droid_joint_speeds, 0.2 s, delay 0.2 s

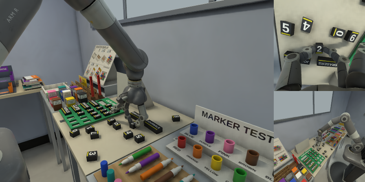R joints -9 33 -4 105 -3 50 -110, 594 74 882, -1 8 -100, -8 99 8, 23, tips 0 -24 176, 30 123 158, 0 22 178, -30 125 157. Torso joints 729. Base. Camera 152 -437 1253, 64 70 -32, 73 -68 -3

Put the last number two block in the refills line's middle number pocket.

[-0.06, -0.15, -0.05, 0.01, -0.05, 0.16, 0.14, 0.95, 0.000, 0.009, -0.002, 0.000, -0.039, 0.034, 0.000, -0.014, -0.004, 0.000, -0.030, 0.027, 0.000, 0.000, 0.000, 0.00]
